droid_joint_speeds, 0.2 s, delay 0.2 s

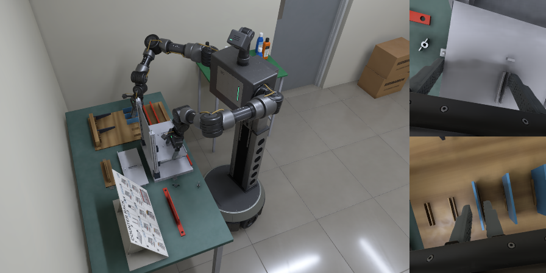R joints 90 64 -122 99 -44 -20 -44, 516 -497 934, 33 -9 -94, -26 -97 0, 20. L joints 97 1 -111 98 -61 -12 -9, 521 -20 1021, 25 -15 -95, -26 -96 9, 104. Torso joints 861. Base. Camera 1158 1082 2428, -44 -55 -72, -80 60 3

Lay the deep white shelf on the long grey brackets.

[-0.19, -0.08, 0.00, -0.14, 0.19, 0.01, -0.06, 0.82, 0.00, 0.01, 0.00, 0.01, 0.00, 0.00, 0.00, 0.00, 0.000, 0.000, 0.000, 0.00]
